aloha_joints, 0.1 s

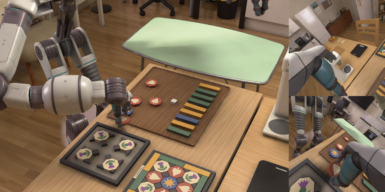R joints 72 48 -63 109 97 -80 -73, 535 -124 64, 0 1 -100, -56 83 1, 34, tips 22 20 153, 22 94 155, 9 56 78. L joints 93 49 -31 106 58 -105 33, 740 325 499, 0 0 -100, -100 0 0, 119, tips 22 14 152, 30 -130 154, 6 -130 154. Torso joints 464. Camera 1594 -889 1135, -62 52 -59, 65 76 -1
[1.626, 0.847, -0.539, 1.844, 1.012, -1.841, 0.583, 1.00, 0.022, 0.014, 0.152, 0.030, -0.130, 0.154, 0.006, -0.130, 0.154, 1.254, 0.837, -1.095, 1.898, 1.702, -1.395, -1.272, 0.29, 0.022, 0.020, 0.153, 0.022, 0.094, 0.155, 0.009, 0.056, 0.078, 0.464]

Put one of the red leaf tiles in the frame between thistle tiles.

[1.627, 0.847, -0.540, 1.843, 1.012, -1.842, 0.582, 1.00, 0.022, 0.014, 0.152, 0.030, -0.130, 0.154, 0.006, -0.130, 0.154, 1.234, 0.900, -1.048, 1.844, 1.728, -1.366, -1.283, 0.16, 0.022, 0.030, 0.152, 0.023, 0.084, 0.153, 0.009, 0.056, 0.078, 0.464]
